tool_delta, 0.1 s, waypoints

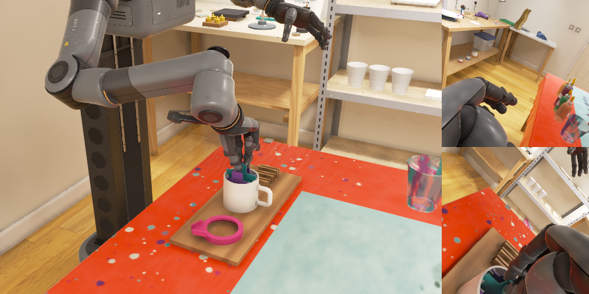R 43 475 887, 15 99 4, 40 -10 91, 1, tips 17 37 123, 24 55 125, 6 54 125, -13 42 57. L 234 305 1292, 11 56 -82, -99 -4 -16, 96, tips 17 13 122, 29 -106 123, 6 -107 125, -18 -107 121. Base. Camera 587, 0 44 90, 100 -1 0

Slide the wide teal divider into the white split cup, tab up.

R500500499500500500502t500500500i500500500m500501500r500500499 L500500500 B500500500
